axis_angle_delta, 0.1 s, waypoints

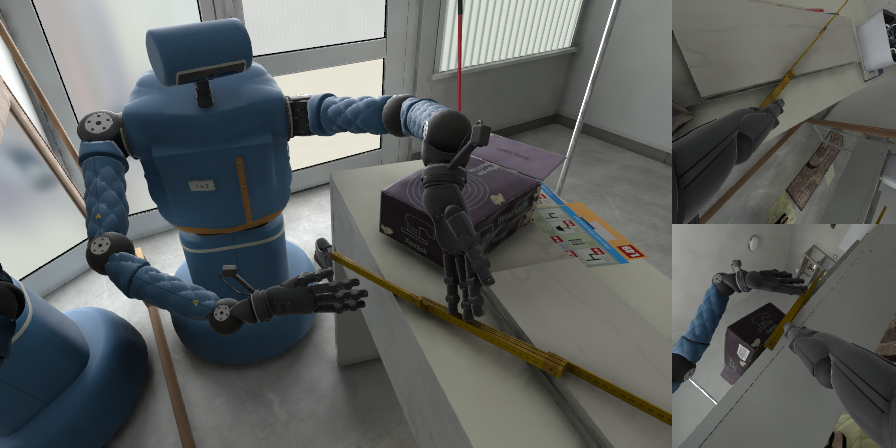R 640 198 690, -58 81 9, 81 56 17, 29, tips 58 103 74, 33 143 96, 6 153 101, -22 144 97. L 902 281 876, 55 -78 -29, -35 -53 77, 26, tips 58 -103 74, 33 -139 101, 6 -152 101, -22 -144 97. Camera 1303 61 1264, -80 19 -57, 25 97 -2

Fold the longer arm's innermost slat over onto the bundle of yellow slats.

right position: -0.3 0.4 0.7; rotation: -0.54 -0.01 -0.84 0.1; gripper: 2.8; thumb: 0.0 0.0 0.0; index: 0.0 -0.1 0.1; middle: 0.0 0.0 -0.1; ring: 0.0 0.0 0.1
left position: 0.3 0.1 -0.4; rotation: -0.35 0.85 -0.39 1.4; gripper: 2.6; thumb: 0.0 0.0 0.0; index: 0.0 -0.3 -0.4; middle: 0.0 0.0 0.0; ring: 0.1 -0.3 -0.5
